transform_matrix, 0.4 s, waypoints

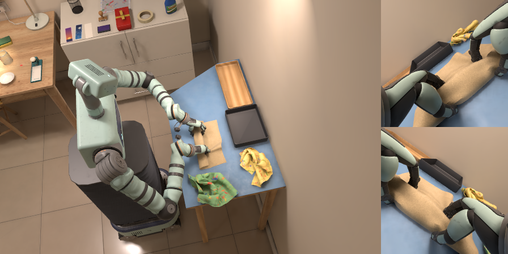R 435 -72 14, 4 23 -97, 100 -6 3, 34, tips 13 15 105, 18 63 105, 4 61 106. L 441 38 14, 1 -22 -97, -100 5 -3, 38, tips 13 -14 105, 18 -64 106, 3 -64 105. Base. Camera 356 -901 1616, 3 53 -85, 98 -20 -9
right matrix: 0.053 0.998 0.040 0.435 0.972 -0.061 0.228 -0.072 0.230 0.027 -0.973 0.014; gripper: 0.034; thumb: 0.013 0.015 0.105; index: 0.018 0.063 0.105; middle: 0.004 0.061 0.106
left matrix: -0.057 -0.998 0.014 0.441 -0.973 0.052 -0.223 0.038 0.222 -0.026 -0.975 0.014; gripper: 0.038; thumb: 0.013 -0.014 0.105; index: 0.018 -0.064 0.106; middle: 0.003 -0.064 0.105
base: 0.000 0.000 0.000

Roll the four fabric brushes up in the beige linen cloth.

right matrix: 0.055 0.998 0.032 0.435 0.972 -0.061 0.225 -0.072 0.227 0.019 -0.974 0.014; gripper: 0.019; thumb: 0.013 0.026 0.103; index: 0.018 0.056 0.104; middle: 0.004 0.059 0.104
left matrix: -0.063 -0.998 0.006 0.441 -0.973 0.060 -0.225 0.039 0.224 -0.020 -0.974 0.014; gripper: 0.030; thumb: 0.013 -0.019 0.105; index: 0.018 -0.056 0.105; middle: 0.003 -0.059 0.105
